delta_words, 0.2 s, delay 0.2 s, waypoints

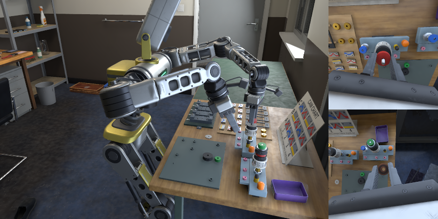R 226 423 760, 47 88 -3, -5 0 -100, 25. L 379 533 1019, 0 100 0, -53 0 -85, 32. Base. Camera 703, -1 43 90, 100 2 0

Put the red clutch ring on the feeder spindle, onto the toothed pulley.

R right 0 close 12 L down 16 tipaway 0 close 10 B500500500
